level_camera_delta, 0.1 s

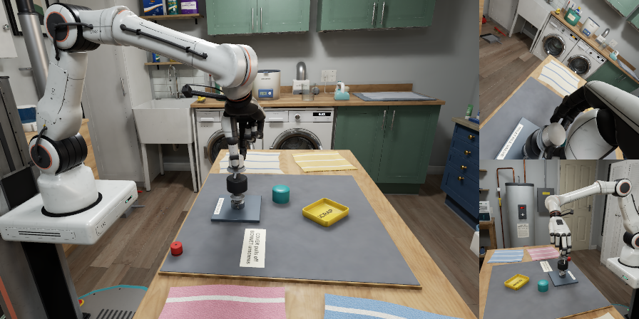R -17 288 784, 0 100 0, 13 0 99, 40, tips 21 34 177, 35 95 179, 8 94 179, -15 61 79, -31 60 72. Camera 1331, -1 35 94, 100 3 0

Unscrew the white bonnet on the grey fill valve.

R500499498500543499516t500494500i498510499m500511499r500498505l500498504
